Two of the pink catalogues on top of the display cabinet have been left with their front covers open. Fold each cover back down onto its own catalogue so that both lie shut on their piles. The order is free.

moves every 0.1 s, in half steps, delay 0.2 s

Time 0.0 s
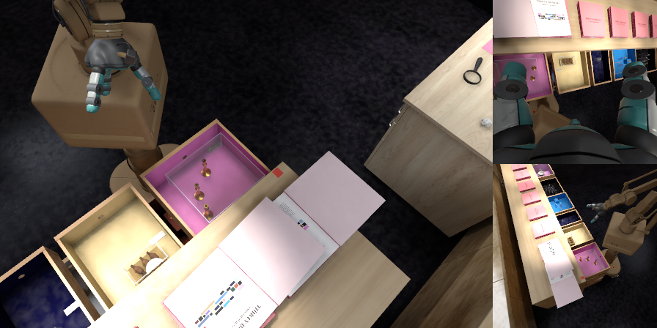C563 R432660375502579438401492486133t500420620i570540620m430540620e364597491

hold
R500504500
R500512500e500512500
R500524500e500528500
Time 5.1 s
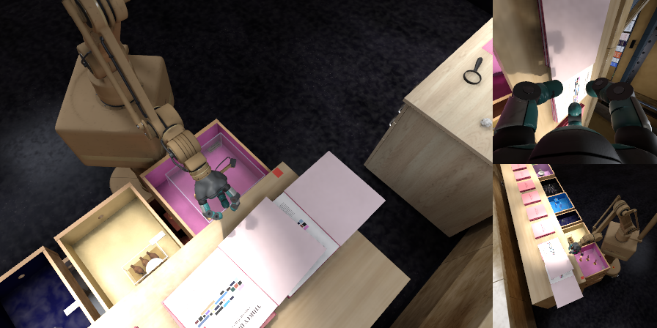C563 R486754339553564444514429431040t500469618i526515618m474515618e420645417

R470544481495480508500
R483522492497490506500
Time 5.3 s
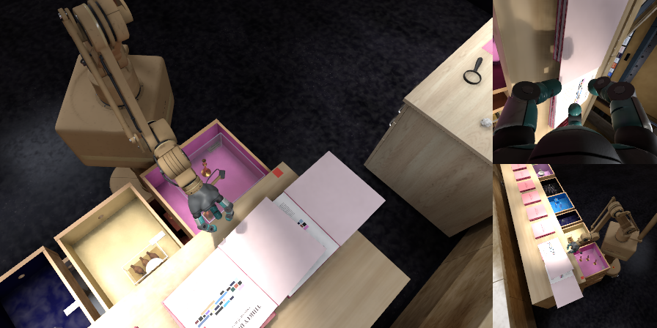C563 R480763334557565450527427437045t500467619i529517619m471517619e420650409

R492508497
R498502500
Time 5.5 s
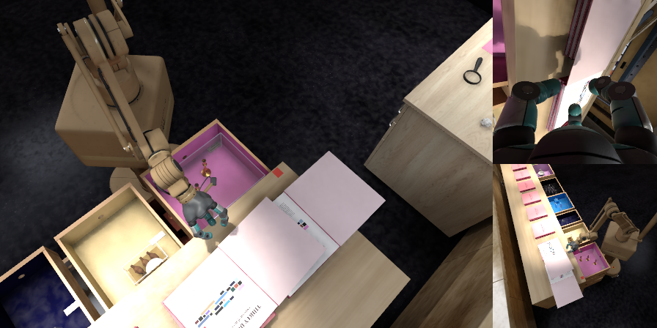C563 R479766333558565451531427439046t500467619i529517620m471517620e420652406

hold
hold
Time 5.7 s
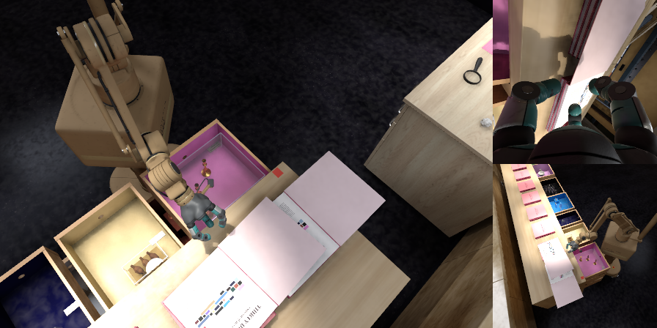C563 R478766333558566451532427439046t500467619i529517620m471517620e420652406

R500500500500498500500
hold
R500500500500500500500
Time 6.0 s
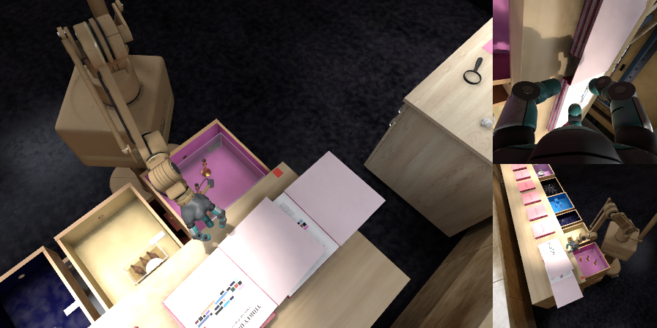C563 R478766333558566452532427440046t500467619i529517620m471517620e420652406

R500498500
hold
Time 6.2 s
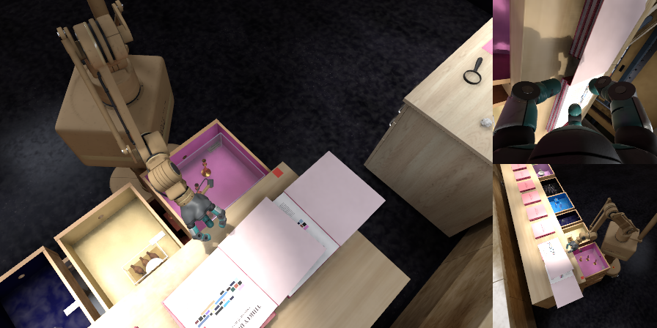C563 R478767333558566452532427440046t500467619i529517620m471517620e420652406

hold
hold
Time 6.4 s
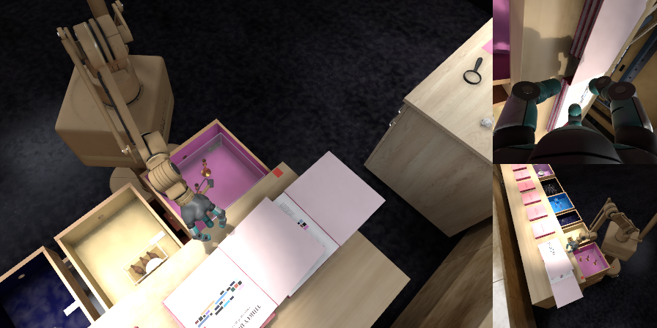C563 R478766333558566452532427440046t500467619i529517620m471517620e420652406

R509520493
R519538486
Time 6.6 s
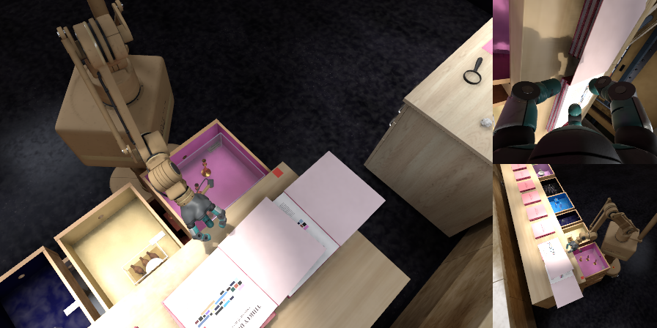C563 R478766333558566452532427440046t500467619i529517620m471517620e420652406

R530540477
R533530473
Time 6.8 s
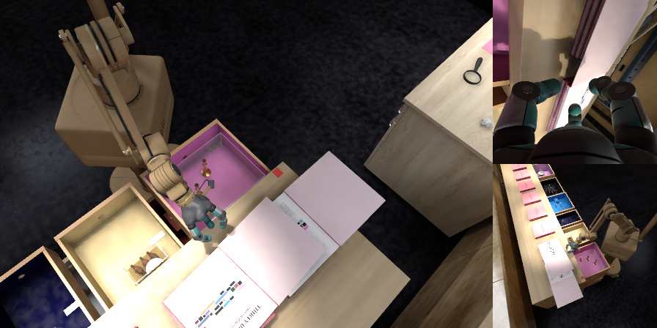C563 R480770331558566452532427440046t500467619i529517620m471517620e422655403

R533518471
R531508471
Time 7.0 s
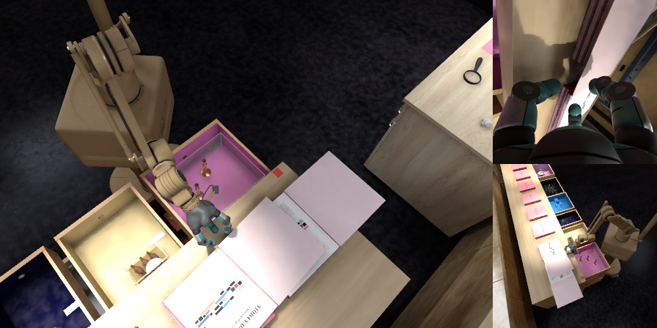C563 R484774328558566452532427440046t500467619i529517620m471517620e424659401

R531502471
R529500473
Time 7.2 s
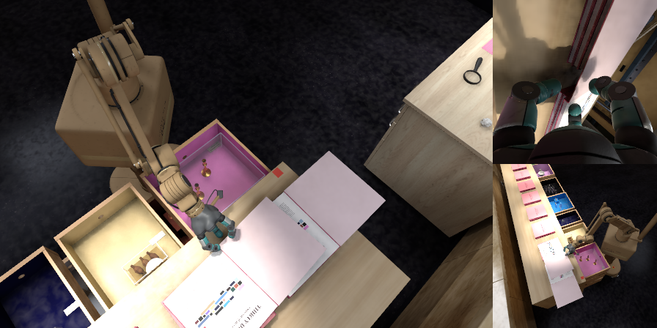C563 R487775325558566452532427440046t500467619i529517620m471517620e426661400

R524500476504502496500
R516500479509506491500
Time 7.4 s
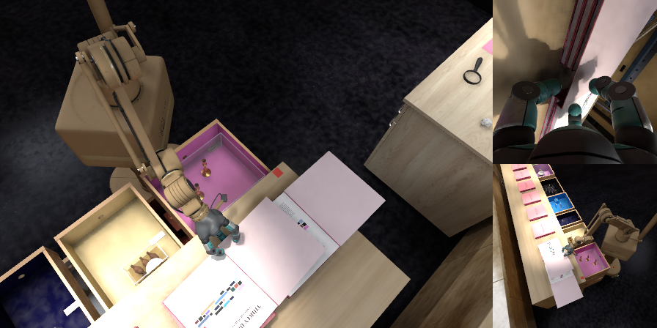C563 R490775322558566452532427440046t500467619i529517620m471517620e427663399

R505498484515506485500
R497496490522502480500
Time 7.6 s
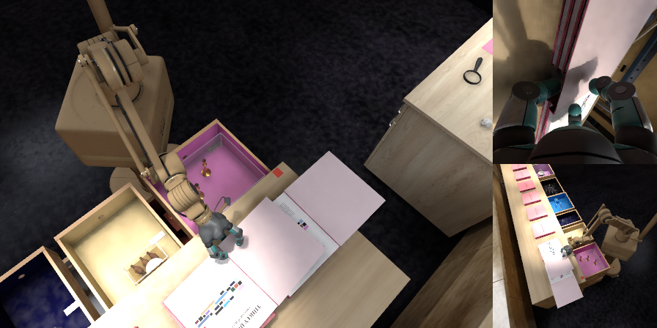C563 R492775319559565453528429436046t500467619i529517620m471517620e427664398

R493496493526500474500
R493496493529498473500
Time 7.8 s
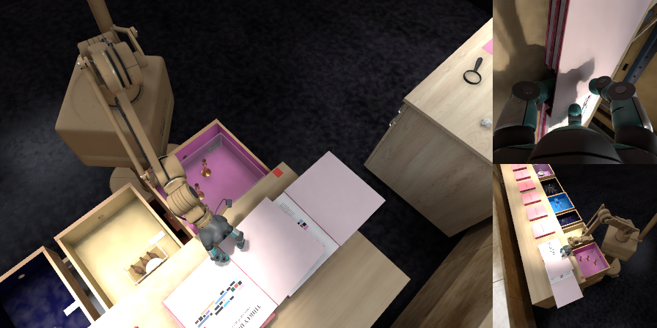C563 R492775319563565457524431431046t500467619i529517620m471517619e426664397

R495496493529498473500
R496494496529498473500
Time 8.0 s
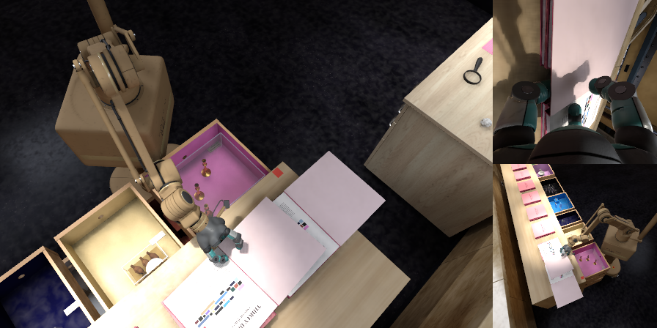C563 R491774318569562463517436425046t500466620i529517620m472516619e424665395

R496492496529498473500
R496492498531498473500t500502500m498501501
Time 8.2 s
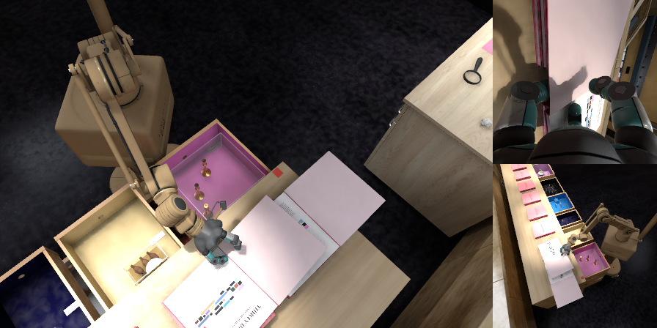C563 R491773318575559469512442419046t500465620i529517620m472516619e422667392

R494490497531500473500
R496490498531500473500
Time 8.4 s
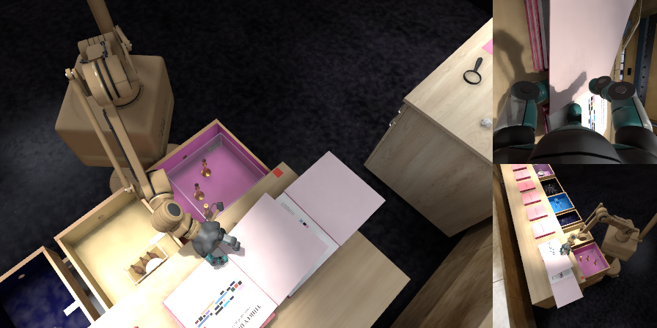C563 R490772317582553476506452413047t500465620i529517620m472516619e420669390

R496490496531498471500t500502499m498501501
R496490496531498471500
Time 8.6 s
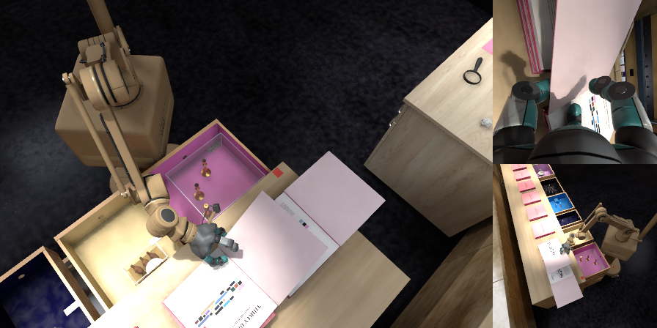C563 R490770317586547481502460408046t500466620i529517620m472516619e419671388

R495490493531498473500t500502499
R494486495530500475500
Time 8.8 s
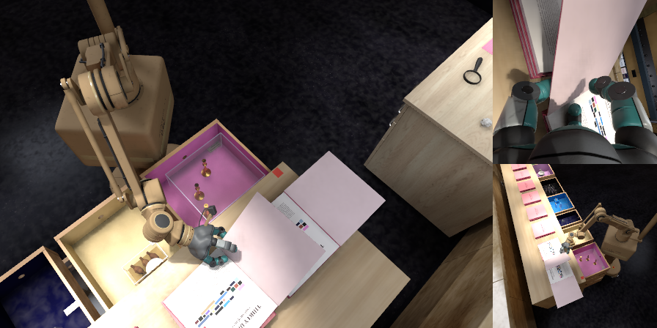C563 R489769316590541485499467406046t500466620i529517620m472516619e417673386

R494474495525512486500
R492462497520526500500m498501501
